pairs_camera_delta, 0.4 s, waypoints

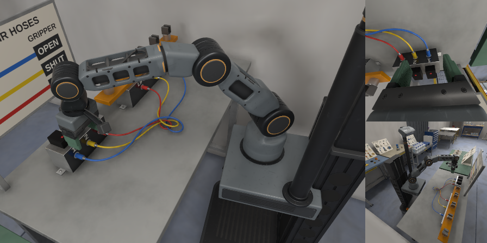R -279 37 751, -7 70 72, -42 63 -65, 70. Base. Camera 1551, -4 -74 -68

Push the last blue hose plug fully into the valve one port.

position x=+14 y=-29 z=-36 rotation rx=+0.3 ry=-0.7 rz=+0.7 | base forward=+0 left=+0 turn_left=+0.0
